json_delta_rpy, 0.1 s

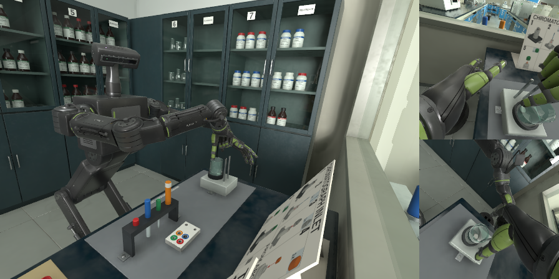R 527 97 1009, 1 0 -100, -6 100 0, 71, tips 15 -12 123, 15 104 124, 6 43 74, -10 40 66, -21 39 59. L 572 204 955, 16 -70 -69, -97 -23 1, 47, tips 84 -74 87, 26 -143 97, 3 -130 121, -22 -123 115, -45 -104 101. Base. Camera 833 -660 1310, -40 87 -29, 90 44 7

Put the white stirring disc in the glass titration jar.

{"right": {"position": {"x": 0.3, "y": -0.4, "z": -0.1}, "rotation": {"roll": 0.0, "pitch": 0.3, "yaw": -0.5}}, "left": {"rotation": {"roll": 0.3, "pitch": 0.2, "yaw": -0.3}, "grip": 0.56, "thumb": {"thumb_x": 1.6, "thumb_y": 3.7, "thumb_z": 1.2}, "middle": {"middle_x": 0.0, "middle_y": 2.0, "middle_z": 0.8}, "ring": {"ring_x": 0.4, "ring_y": 1.9, "ring_z": 0.8}, "little": {"little_x": -0.6, "little_y": 1.8, "little_z": 0.9}}}
